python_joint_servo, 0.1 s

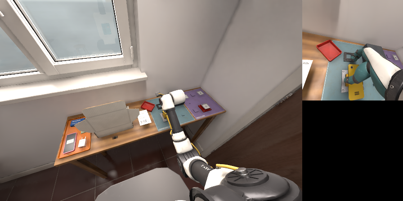R joints 22 10 105 6 -87 29, 537 -280 81, 3 22 -98, 92 -39 -6, 68, tips 15 2 125, 23 85 126, 6 85 125, -10 40 65, -21 39 59. Torso joints 306. Base. Camera 103 -30 647, 66 -23 -71, -32 -95 2
arm.servo_j([0.379, 0.176, 1.825, 0.103, -1.520, 0.510])
arm.gripper.move(0.068)
arm.move_thumb(0.015, 0.002, 0.125)
arm.move_index(0.023, 0.085, 0.126)
arm.move_middle(0.006, 0.085, 0.125)
arm.move_ring(-0.010, 0.040, 0.065)
arm.move_little(-0.021, 0.039, 0.059)
torso.move(0.306)
base.move(0.000, 0.000, 0.000)

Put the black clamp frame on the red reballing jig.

arm.servo_j([0.421, 0.094, 1.743, -0.090, -1.517, 0.605])
arm.gripper.move(0.067)
arm.move_thumb(0.015, 0.004, 0.124)
arm.move_middle(0.006, 0.086, 0.125)
arm.move_ring(-0.010, 0.040, 0.067)
arm.move_little(-0.021, 0.039, 0.060)
